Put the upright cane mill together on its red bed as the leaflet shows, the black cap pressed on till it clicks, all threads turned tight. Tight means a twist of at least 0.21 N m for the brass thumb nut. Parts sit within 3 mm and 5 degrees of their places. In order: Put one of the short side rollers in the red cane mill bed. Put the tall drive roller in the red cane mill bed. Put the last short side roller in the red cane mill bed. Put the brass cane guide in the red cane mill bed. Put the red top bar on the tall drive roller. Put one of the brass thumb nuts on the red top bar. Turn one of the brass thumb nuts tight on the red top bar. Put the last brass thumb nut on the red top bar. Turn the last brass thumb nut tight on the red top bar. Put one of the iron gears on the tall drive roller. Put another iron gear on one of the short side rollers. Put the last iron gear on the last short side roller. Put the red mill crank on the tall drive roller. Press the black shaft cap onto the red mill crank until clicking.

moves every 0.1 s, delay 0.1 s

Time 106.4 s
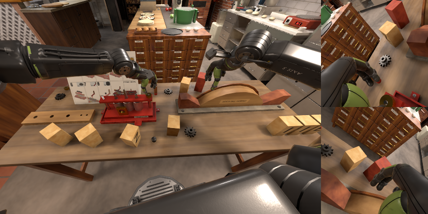C549 R560578356499600500501500600057t515511624i524583626m506582625r490540566l479539559e620540285 L485589355502600503450504413043t514483624i524424625m506424625r490460565l478460558e413523288

L497500491497475501500e510495502
L499499496499464500500l501501501e515502507
L501499498499457500500
L502499499499454500500
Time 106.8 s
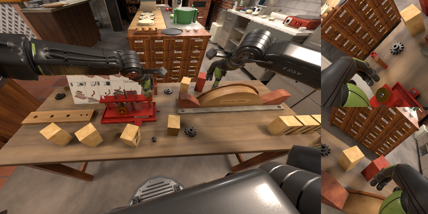C549 R561578357500600500502500600057t515511624i524583626m506582625r490540566l479539559e621540285 L484589353500600500491500400044t515483624i524424625m506424625r490460566l478461559e417520288

L501499499500453500500e544494509
L500499499500452500500e542504511
L499499499500451500500e535526517
L499501498499452500500e530543519
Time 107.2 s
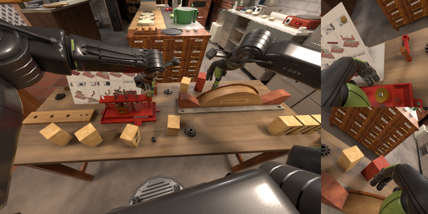C549 R560578357500600500502500600057t515511624i524583626m506582625r490540566l479539559e620540285 L484589353500600501559500419044t515483624i524424625m506424625r490460566l479461559e433518292

L498506497499466500500e522540515
L499511497499485500500e510526508
L499512498e504517505
L499512498e500515503
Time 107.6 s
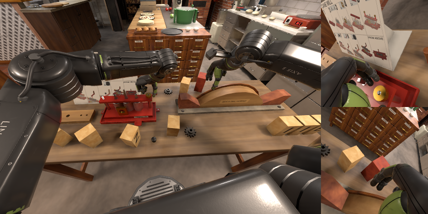C549 R560578356500600500502500600057t515511624i524583626m506582625r490540566l479539559e620540284 L484592352500600500586500448044t515483624i524424625m506424625r490460566l479461559e441533298

L500508498
L500503499
hold
hold
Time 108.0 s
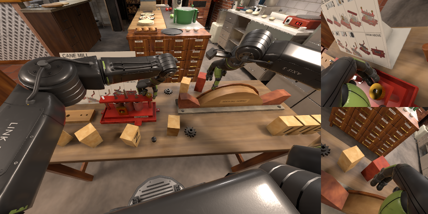C549 R560578356500600500502500600057t515511624i524583626m506582625r490540566l479539559e620540285 L484595353500600500586500448044t515483624i524424625m506424625r490460566l479461559e441537299

hold
hold
L499499498
L498499498
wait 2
Lt500498500i500502500m500503500
Lt500495500i500505500m500505500
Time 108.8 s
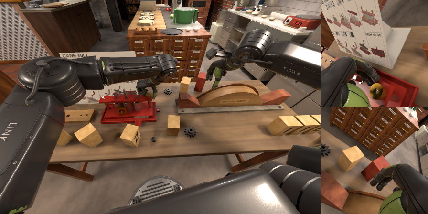C549 R560578356500600500502500600057t515511624i524583626m506582625r490540566l479539559e620540285 L483595352500600500585500448044t515483624i524424625m506424625r490460566l479461559e441537299

Lm500505500
Lt500496500i500505500m500505500
Lt500496500i500505500m500505500
Li500505500m500505500
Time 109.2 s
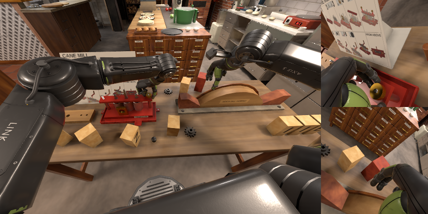C549 R560578356500600500502500600057t515511624i524583626m506582625r490540566l479539559e620540285 L483595352500600500585500448033t515478624i524430625m506431626r490460566l479461559e441537299

Lt500496500i500505500m500506500
Lt500496500i500499500m500500499
Lt500496500i500499500m500499499
Lt500496500
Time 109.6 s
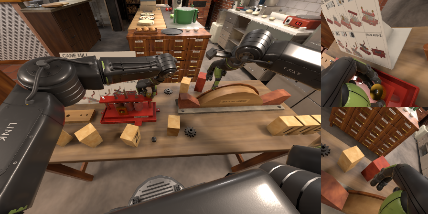C549 R560578356500600500502500600057t515511624i524583626m506582625r490540566l479539559e621540285 L483595352500600500585500448026t515474624i524432626m506433626r490460566l479461559e441537299

Lt500496500
Lt500499500i499503500m500502500
Lt501484495i498511497m500509497r500499498l500500499
Lt503470488i498518495m499516494r500500497l500500497
Lt505463482i498521492m499519491r500500497l501500497
Lr500500497
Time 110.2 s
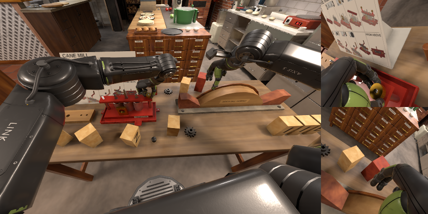C549 R560578356500600500502500600057t515511624i524583626m506582625r490540566l479539559e620540285 L483595352500600500585500448022t515470624i524432625m506434625r490460564l479461558e441537299

Lt506461481i496523492m500519492r500500497l501499498
Lt506461480m500519492r500500497l500499498
Lr500500497l500500498
Li496524491m499519491r500499497l500500498
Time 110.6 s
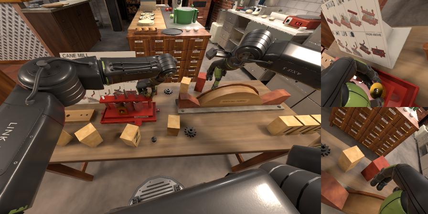C549 R560578357500600500502500600057t515511624i524583626m506582625r490540566l479539559e621540285 L483595352500600500585500448020t515469624i524433625m506435625r490460561l479460555e441537299

Ll500499498
L499499501500501500500e500506501
L498499500500516500500r500499498l500499498e484512501
L498498500501536500500
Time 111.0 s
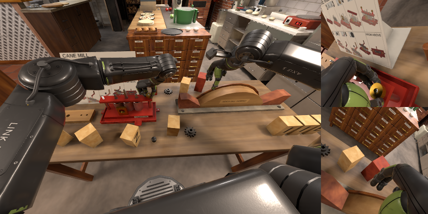C549 R560578357500600500502500600057t515511624i524583626m506582625r490540566l479539559e620540285 L483595352500600500585500447020t514469624i523433625m506435625r490459558l479459552e440538299

L498498500501534500500
L499498500501516500500t506460479i498524491r499499499l500499500
hold
hold
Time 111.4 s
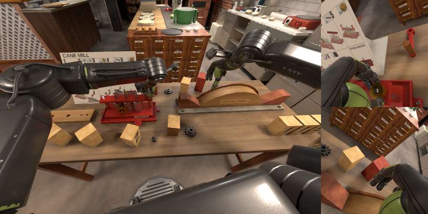C549 R560577357500600500502500600057t515511624i524583626m506582625r490540566l479539559e621540285 L483595352500600500559500419020t515469624i523433625m506436625r490458556l478459551e430539298

L500498501500522500500
L499498501500545500500
L499498500501553499500
L499498500501550499500t509459479i496522492r500499500e462505486
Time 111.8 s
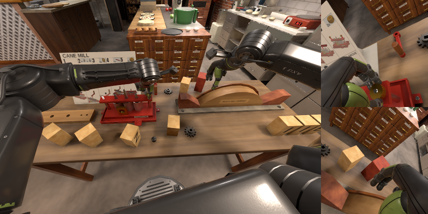C549 R560578357500600500502500600057t515511624i524583626m506582625r490540566l479539559e620540285 L483595353499600499530499405019t512469624i525434625m506435625r490458556l478458551e421540296

L500497500501532500500
hold
L501497500501502499500
hold
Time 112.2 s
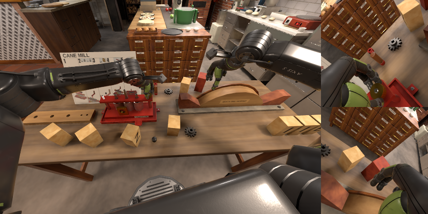C549 R561578357500600500502500600057t515511624i524583626m506582625r490540566l479539559e621540285 L483595353499600500483499402020t514469624i525434625m506436625r490457556l478458551e412541292

L501498500500503499500
L501498500500519500500
L501498499501536500500t509459478i495523491
L501498499501542499500
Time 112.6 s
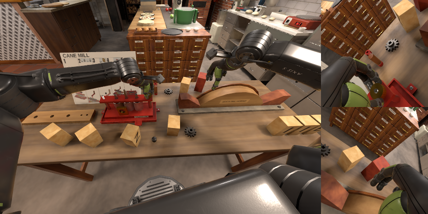C549 R561578357500600500502500600057t515511624i524583626m506582625r490540566l479539559e621540285 L483595353499600499471499404019t514469624i525434625m506436625r490457556l478458551e410542291

L500498499501540499500
L501498499501530499500
L502498498500515499500t504460478m499516492
hold
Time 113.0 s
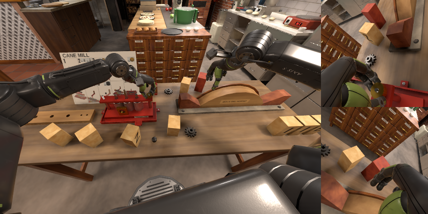C549 R561578356500600500502500600057t515511624i524583626m506582625r490540566l479539559e621540284 L483595353500600500425500434019t520469624i523432626m506438624r490457556l478458551e406548290

Lt501460479m500514493
hold
L502498498500509500500t500460479
L502498498500526500500
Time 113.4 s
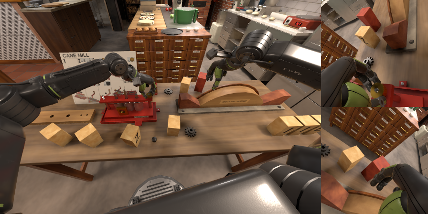C549 R561578356500600500502500600057t515511624i524583626m506582625r490540566l479539559e621540284 L483595353500600500422500437019t520469624i523432626m505438624r490457556l478458551e406549290

L501499497500538500500
L501499497500544500500
L502499496500541500500t499460479i498526490
L501499495500525500500
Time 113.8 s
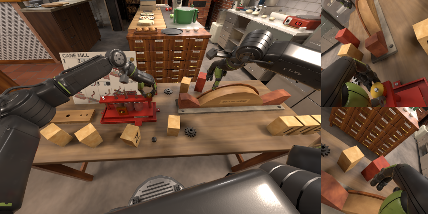C549 R561578356500600500502500600057t515511624i524583626m506582625r490540566l479539559e621540284 L483595353500600500402500481019t520469624i522432626m505438624r490457556l478458551e413555293

Lt495460479
hold
Lt493461479
L500499495499507500500e508497503
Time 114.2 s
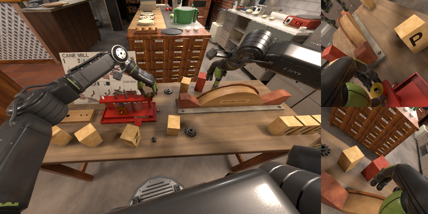C549 R561578356500600500502500600057t515511624i524583626m506582625r490540566l479539559e621540284 L483595353500600501400500502018t522469624i524432626m504438624r490457556l478458551e418556295

L500500495499523501500e527496508
L501500495500533501500t492461479e542496512
L501499495499523500500e532495508
L500499494499509500500e512498502
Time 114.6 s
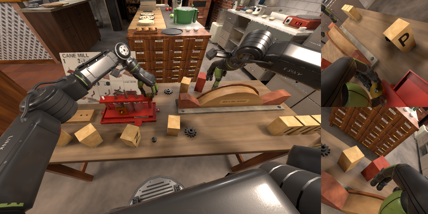C549 R561578356500600500502500600057t515511624i524583626m506582625r490540566l479539559e621540284 L483595353500600501404500528018t522468623i524432626m504438624r490457556l478458551e427554298

Lt490461480i497524491
hold
L500499495499497501500t489461479
L500499495499484501500
